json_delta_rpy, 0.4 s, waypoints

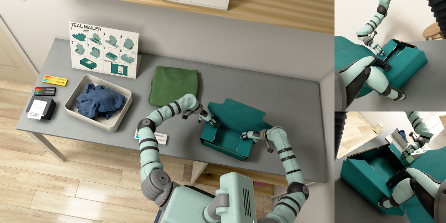R 556 -118 67, 0 4 -100, 1 100 4, 40, tips 13 5 105, 18 57 106, 4 59 105. L 549 131 79, 0 -21 -98, 2 98 -21, 70, tips 13 2 104, 18 -81 105, 4 -80 106. Base. Camera -124 168 1496, 41 13 -90, 39 -92 5

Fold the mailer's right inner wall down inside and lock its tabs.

{"right": {"position": {"x": -0.7, "y": -5.4, "z": 2.3}, "rotation": {"roll": 6.2, "pitch": 0.0, "yaw": 0.4}, "grip": 0.65, "thumb": {"thumb_x": -0.1, "thumb_y": -0.1, "thumb_z": -0.5}, "index": {"index_x": 0.0, "index_y": 15.2, "index_z": 0.0}, "middle": {"middle_x": 0.0, "middle_y": 11.9, "middle_z": -0.2}}, "left": {"position": {"x": -0.3, "y": 0.5, "z": -3.0}, "rotation": {"roll": 0.7, "pitch": 0.2, "yaw": 0.0}, "grip": 0.83, "thumb": {"thumb_x": -0.1, "thumb_y": -0.6, "thumb_z": 0.7}, "index": {"index_x": 0.0, "index_y": 0.1, "index_z": -0.4}, "middle": {"middle_x": -1.0, "middle_y": 6.0, "middle_z": 0.0}}, "base": {"forward": -0.1, "left": 0.0, "turn_left": 0.0}}
